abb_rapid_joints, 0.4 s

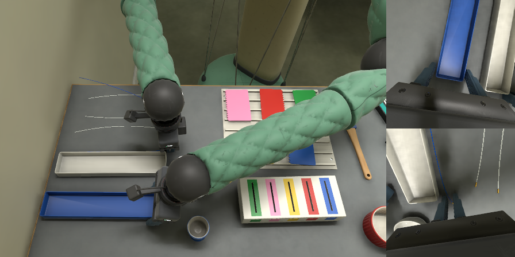R joints 45 -1 -60 69 38 -94 97, 786 193 862, 0 1 -100, -68 -73 0, 13. L joints 42 33 -46 72 62 -66 -30, 936 273 868, 27 -33 -91, -78 -63 0, 70. Torso joints 885. Camera 1029 471 1590, -38 -31 -87, -64 77 1
T_ROB_R: MoveAbsJ [45.0,-0.6,-59.7,69.0,37.5,-94.1,97.4], vmax, fine, tool0;
T_ROB_R: g_MoveTo 13.3;
T_ROB_L: MoveAbsJ [42.2,33.2,-46.5,72.1,61.5,-65.6,-29.6], vmax, fine, tool0;
T_ROB_L: g_MoveTo 70.0;
Set_torso [884.6];

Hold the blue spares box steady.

T_ROB_R: MoveAbsJ [45.2,0.5,-58.5,68.6,37.7,-94.2,97.6], vmax, fine, tool0;
T_ROB_R: g_MoveTo 13.6;
T_ROB_L: MoveAbsJ [42.3,33.1,-46.4,71.8,61.7,-65.6,-29.8], vmax, fine, tool0;
T_ROB_L: g_MoveTo 64.0;
